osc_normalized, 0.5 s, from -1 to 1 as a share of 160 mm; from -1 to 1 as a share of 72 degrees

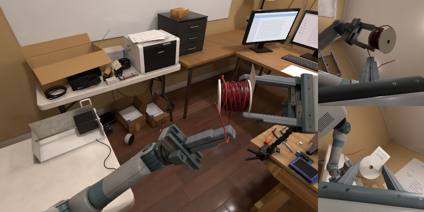R 487 -91 519, -22 97 14, 75 8 65, 73. L 425 -64 458, -8 -70 71, 12 70 70, 1. Head 14 39. Camera 138 20 747, 75 19 -63, 25 -97 0

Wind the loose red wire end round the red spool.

[0.012, -0.066, -0.064, -0.035, -0.284, -0.059, 0.01, 0.097, -0.079, -0.063, 0.031, 0.127, 0.007, 1.00, 0.000, 0.000]
